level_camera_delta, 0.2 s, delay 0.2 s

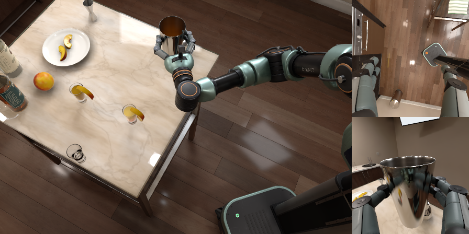R 1 766 651, -19 7 98, 98 0 19, 66, tips 0 -43 145, 12 40 147, -12 39 147. L 345 523 -260, -25 97 1, 39 9 92, 126, tips 0 75 145, 12 -74 147, -12 -74 147. Camera 1039, 1 90 43, 100 -1 0

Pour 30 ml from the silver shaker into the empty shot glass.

R500499500500500500485t500534492i500470494m500471494 L501499501500500500500
